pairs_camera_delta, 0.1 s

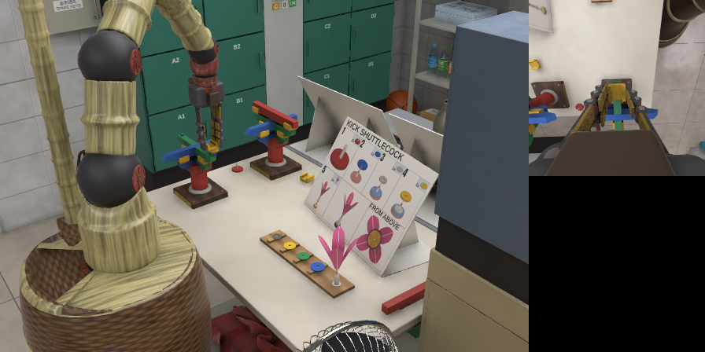R -160 -103 1799, 3 88 47, -82 29 -50, 33. Base. Camera 983, -3 -88 -47

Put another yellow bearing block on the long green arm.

position x=+0 y=+4 z=+3 rotation rx=+0.2 ry=+0.0 rz=+0.1 grip=-8 | base forward=+0 left=+0 turn_left=+0.0
